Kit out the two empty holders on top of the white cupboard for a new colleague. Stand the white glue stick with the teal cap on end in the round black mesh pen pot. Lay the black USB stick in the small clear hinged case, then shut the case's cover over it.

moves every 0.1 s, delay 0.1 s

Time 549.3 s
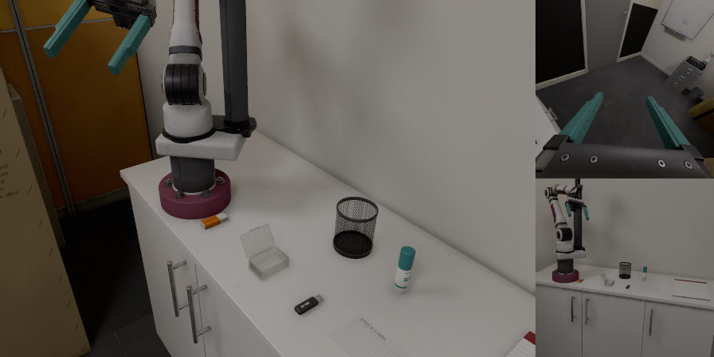C531 R436538391471548417404480522080

hold
R501500500500500499500
R503502498500501497500
R506505496499502492500
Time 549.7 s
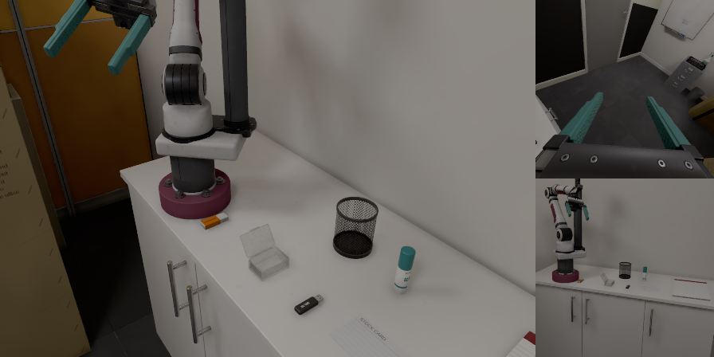C531 R436538391472548417404481522080

R511508494499503486500
R516510492499505480500
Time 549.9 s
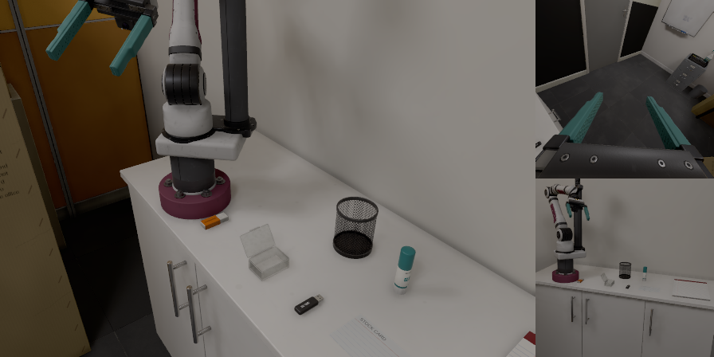C531 R438539390473549417404488524080

R521513489499507475500
R526516487499509469500
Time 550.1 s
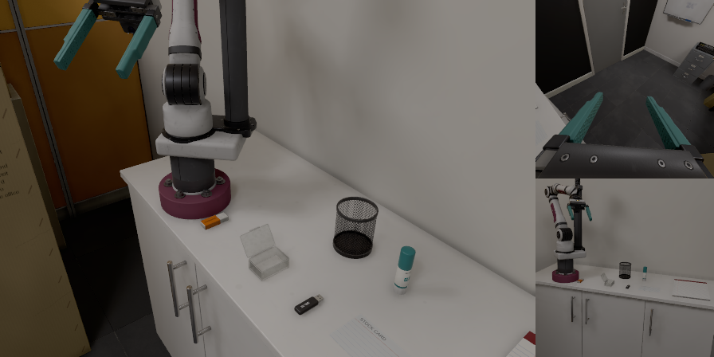C531 R441542388478553418404503528080

R531518487501512464500
R536521487503514460500
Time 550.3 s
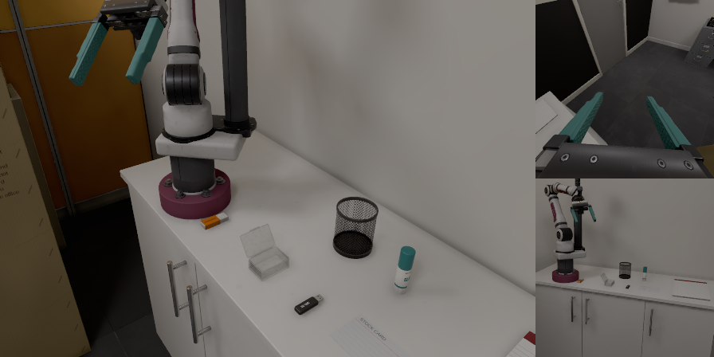C531 R447545385485557419409524535080

R540523487505517457500
R544525487507521453500
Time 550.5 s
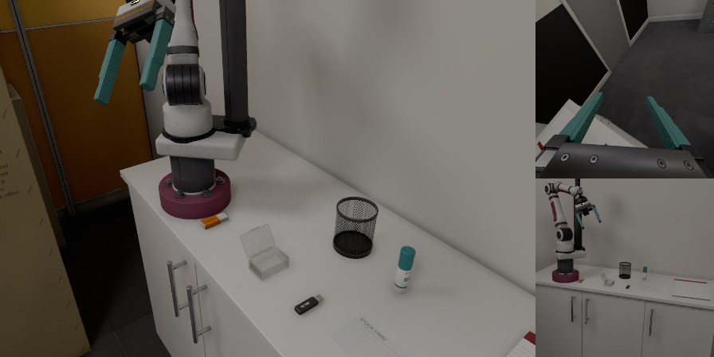C531 R454550383493563422424547545080

R549526489510525451500
R553527491513528449500
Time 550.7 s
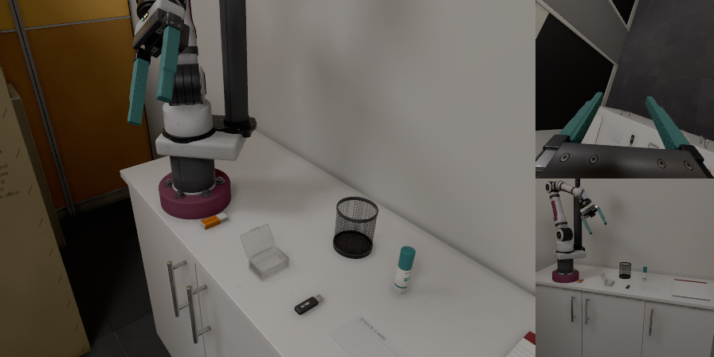C531 R463555380503568427452565559080

R556528493517531449500
R557528496521534449500
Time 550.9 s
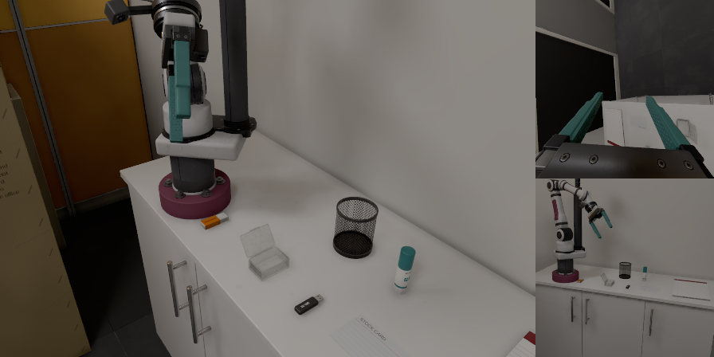C531 R474561379513573433491569572080

R558528499524537450500
R559529501528540452500
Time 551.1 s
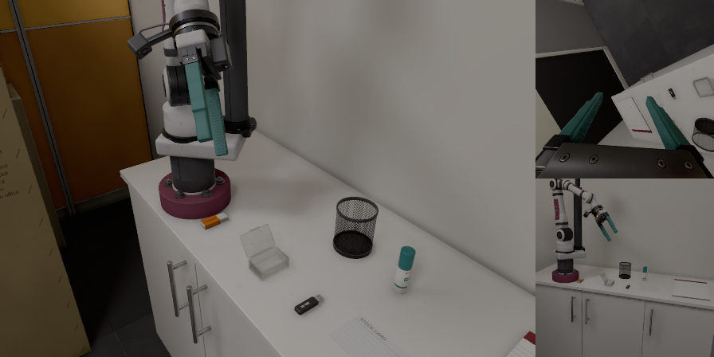C531 R486566378523577440532552579080

R559529503531542454500
R558530506534544457500
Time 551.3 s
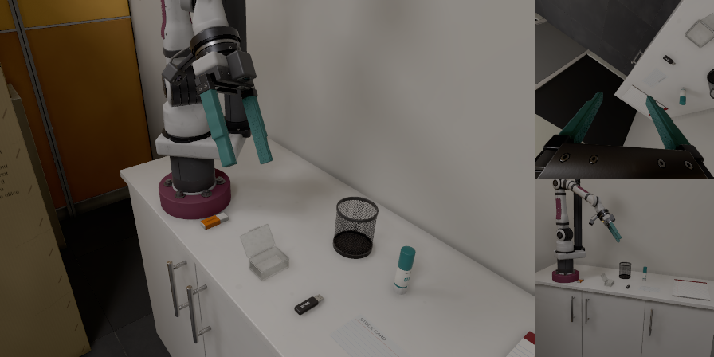C531 R497572378532580448566520572080

R556530509536545461500
R553530511538545465500
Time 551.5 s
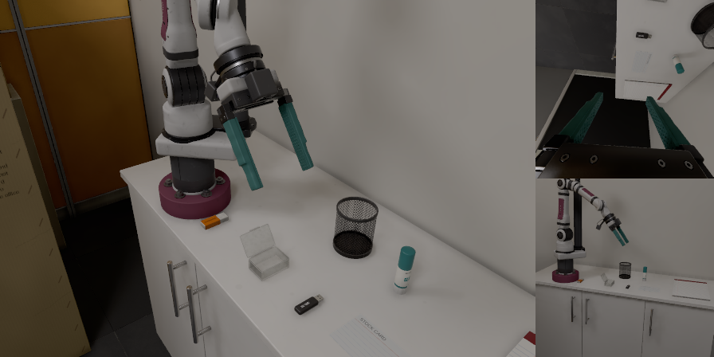C531 R509579380540581457587483547080

R550529512538545468500
R547529513538544472500
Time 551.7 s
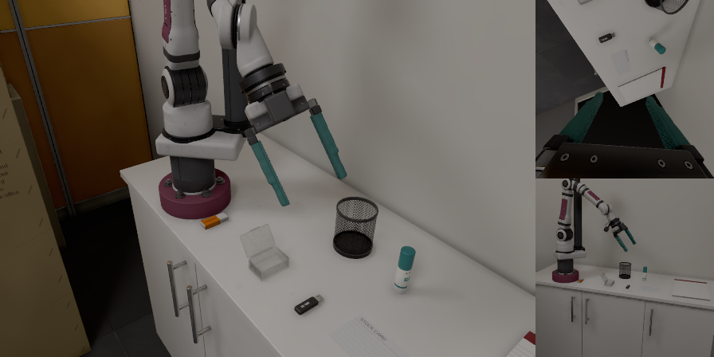C531 R520585382546582465589454509080

R544529514538543476500
R540529515537542480500
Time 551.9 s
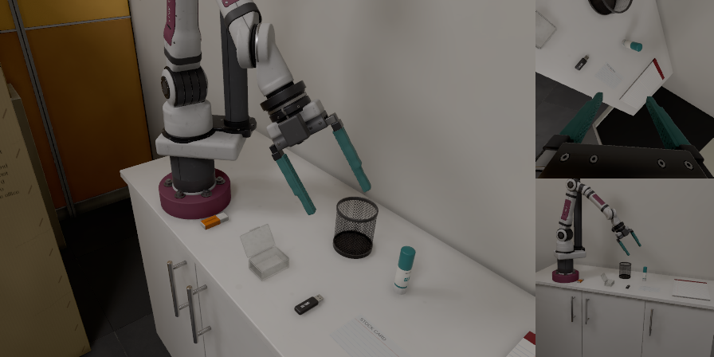C531 R529591385550582472576443468080

R535527515535540483500
R531526515533537486500
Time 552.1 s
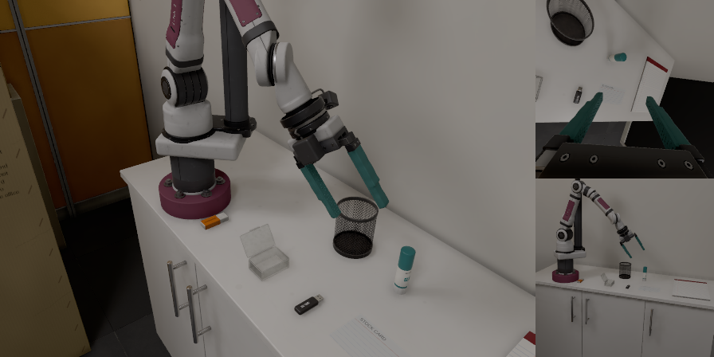C531 R537597388553582478554448434080

R527524514530533488500
R523522513527530491500
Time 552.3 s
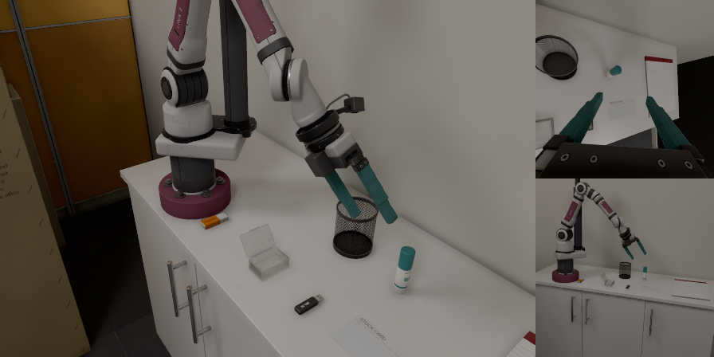C531 R543603391555582483530462413080

R519520511523527493500
R516517510519523495500
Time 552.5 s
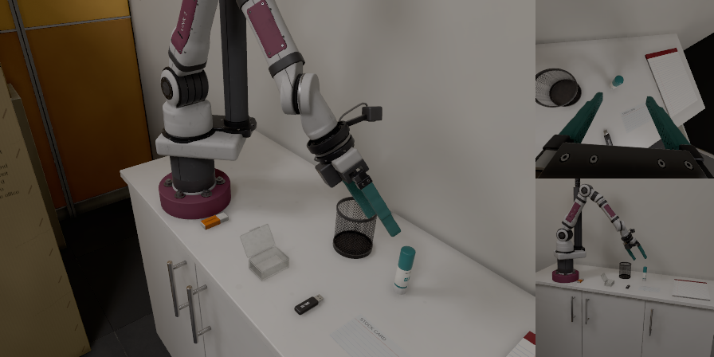C531 R547607394556582486509478403080

R512514509515518496500
R509510506511513497500
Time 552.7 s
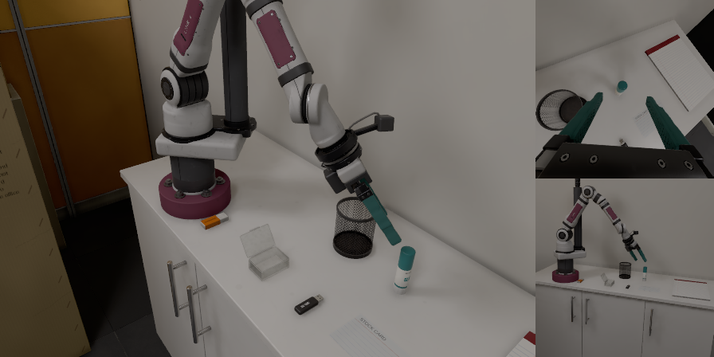C531 R550611396556582488493490401080

R505506504508508498500
R503503502504504499500
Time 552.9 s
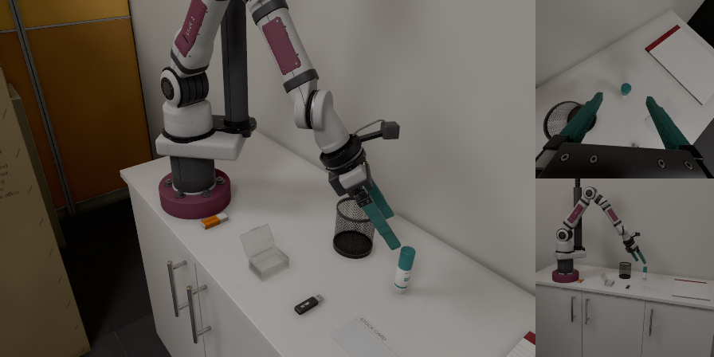C531 R552613397557582489484498401080

hold
hold
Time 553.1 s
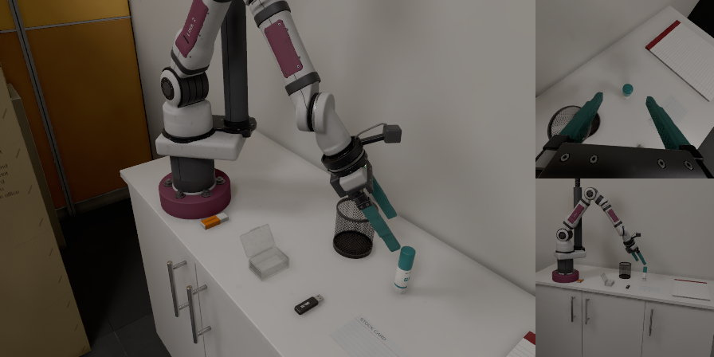C531 R552613398557582490482500402080

hold
R505507498500500500472
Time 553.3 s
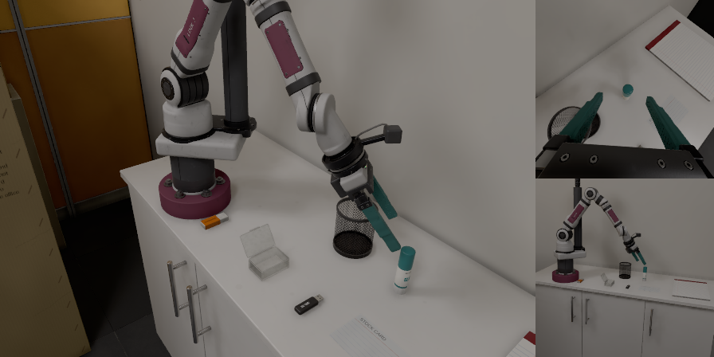C531 R552613398557582490482500402080

R510515496
R514521494
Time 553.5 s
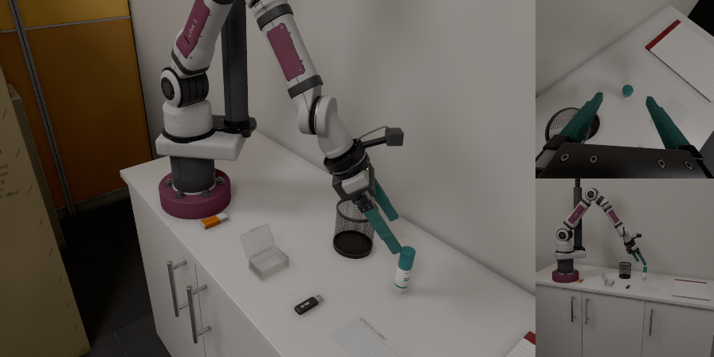C531 R554616397557582490482500402071

R515523493
R513521494
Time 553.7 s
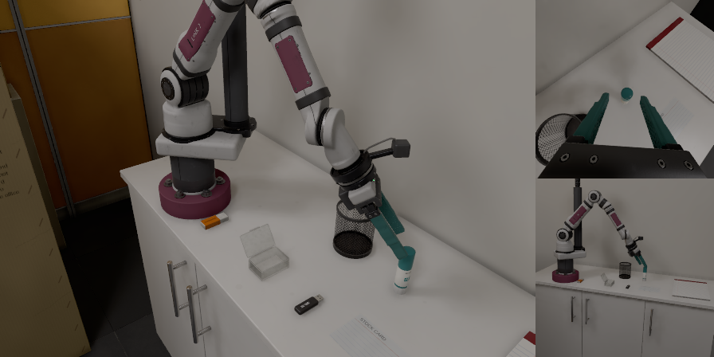C531 R557621396557582490482500402052

R511516496
R506509497
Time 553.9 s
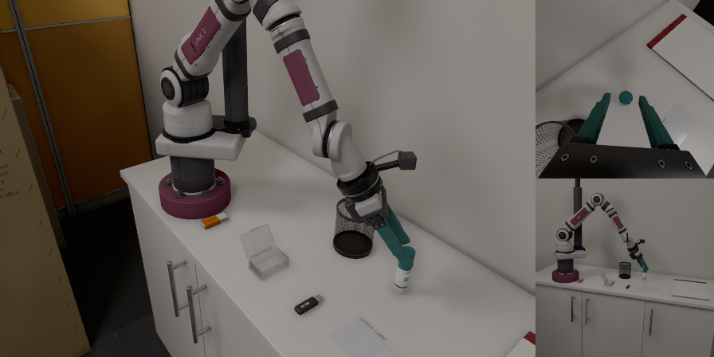C531 R560625395557582490482500402052

R502503499
hold
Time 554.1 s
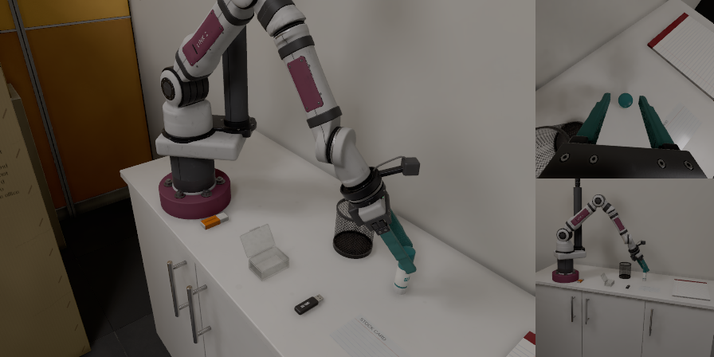C531 R560626394557582490482500402052

hold
R500500500500500500467
hold
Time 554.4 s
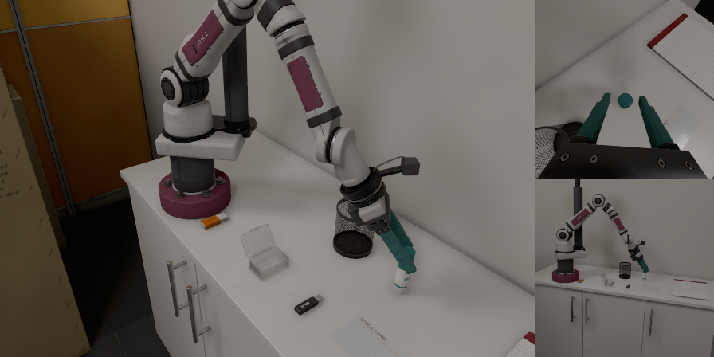C531 R560625395557582490482500402052

hold
hold
